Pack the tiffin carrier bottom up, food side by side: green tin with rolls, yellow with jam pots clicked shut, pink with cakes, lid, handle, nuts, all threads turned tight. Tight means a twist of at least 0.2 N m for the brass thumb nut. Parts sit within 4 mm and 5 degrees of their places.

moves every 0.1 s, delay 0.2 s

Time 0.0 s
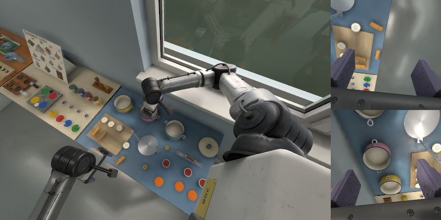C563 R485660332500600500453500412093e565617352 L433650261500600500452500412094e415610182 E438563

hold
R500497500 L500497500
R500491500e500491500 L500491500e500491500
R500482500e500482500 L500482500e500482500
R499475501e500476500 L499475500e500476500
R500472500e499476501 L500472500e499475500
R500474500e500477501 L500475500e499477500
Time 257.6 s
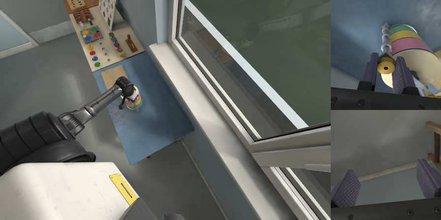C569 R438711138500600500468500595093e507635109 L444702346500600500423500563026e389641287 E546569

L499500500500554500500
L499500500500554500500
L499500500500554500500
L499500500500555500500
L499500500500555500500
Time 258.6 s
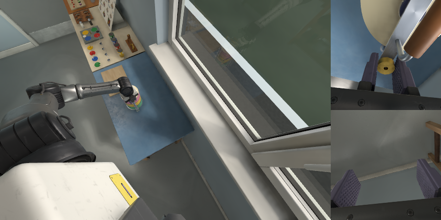C569 R438712138500600500468500595093e507635109 L444702345500600500588500547026e381618311 E546569

L500500501501555500500e502489512
L500500501501555500500
L500500501500555500500
L500500501500543500500
L500500501500522500500
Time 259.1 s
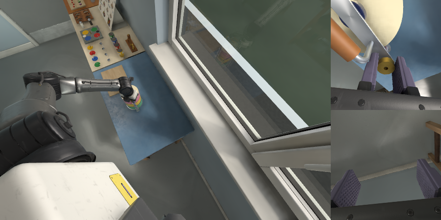C569 R438711138500600500468500595093e507635109 L444702345500600500588500453026e382611318 E546569

hold
hold
hold
L500499501501500500510
L500499501501500500505
hold
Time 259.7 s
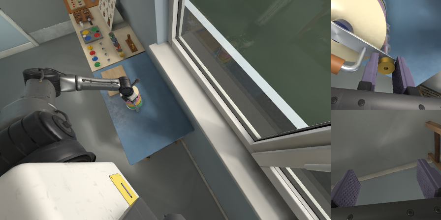C569 R438711138500600500468500595093e507635109 L444702345500600500577500436026e382609319 E546569

hold
hold
hold
L500496499
L500488499
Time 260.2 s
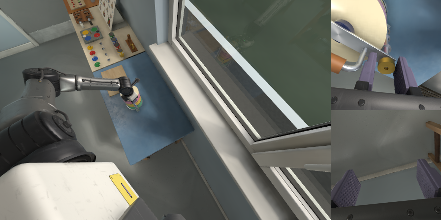C569 R438711138500600500468500595093e507635109 L444702346500600501577500436031e382609319 E546569

L500485500500489500500
L500491501499468500500
L500498499499453500500e497509491
L500501499500448500500
L500501499500447500500
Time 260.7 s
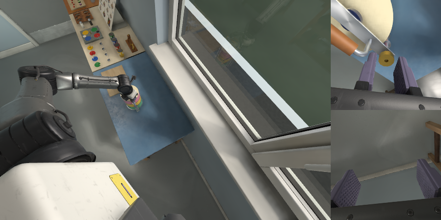C569 R438712138500600500468500595093e507635109 L444697346500600500592500461031e381607320 E546569

L500500501500447500500
L500500501500447500500
L500500500500448500500e499517484
L500500499500448500500
L501500499500447500500
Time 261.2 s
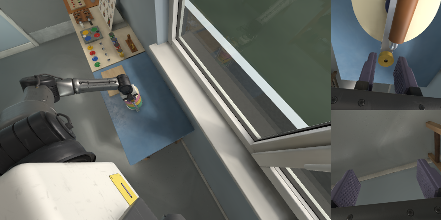C569 R438712138500600500468500595093e507635109 L444697346500600500585500552031e379613314 E546569

L500500500500447501500
L500500500500447501500e503523479
L500501500500448500500
L501501500500447500500
L500500500500447500500
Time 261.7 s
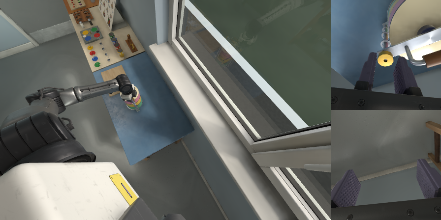C569 R438712138500600500468500595093e507635109 L444697345500600500498500600031e380626302 E546569

L500500500500448500500
L500500500500448501500e514525474
L500500500500448501500
L501501500500447500500
L500501500500447500500
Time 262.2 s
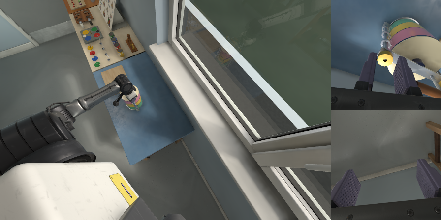C569 R438711138500600500468500595093e507635109 L444697346500600499418500557031e386638289 E546569

L500500500500447500500
L501500500501448501500
L501505500500455501500
L500513500500467500500
L499515500500480500500
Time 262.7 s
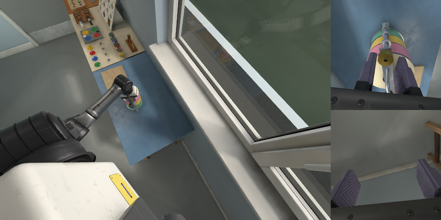C569 R438712138500600500468500595093e507635109 L444698345500600500405500469031e399649278 E546569

hold
hold
hold
L500500500500500500496
hold
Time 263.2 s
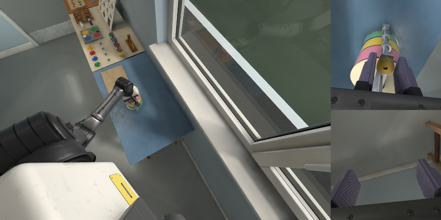C569 R438712138500600500468500595093e507635109 L444702345500600500412500453031e403651275 E546569

hold
hold
hold
L501500500500500500496
hold
L500500500500500500496
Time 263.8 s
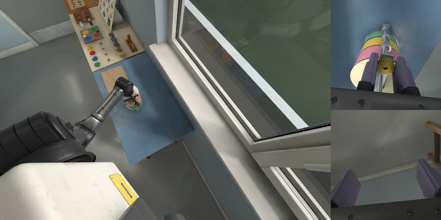C569 R438712138500600500468500595093e507635109 L444702345500600500412500453025e403651275 E546569

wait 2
L500500500500512500500
L500500500500533500500
L500500500500549500500
L500500500500554500500
L500500500500554500500
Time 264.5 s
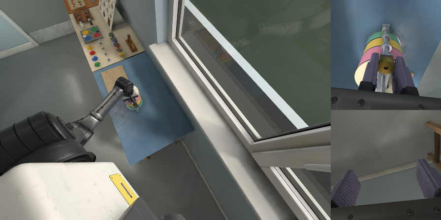C569 R437712138500600500468500595093e507635109 L444702345500600500404500472024e399649278 E546569

L500500500500554500500
L500500500500555500500
L500500500500555500500
L500500500500555500500
L500500500500554500500
